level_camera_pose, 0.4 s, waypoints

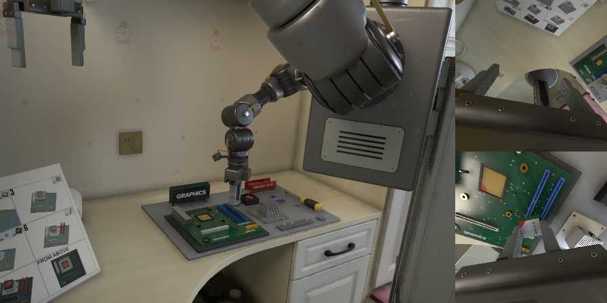R 59 498 1175, 1 100 0, 37 0 93, 33. L -300 45 661, 0 100 0, 41 0 91, 110. Base. Camera 1351, 2 27 96, 100 -7 0
R515625544501600500537500593033 L425511415500600500541500591110 B500500500

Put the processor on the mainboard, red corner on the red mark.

R495627540500600500461500592027
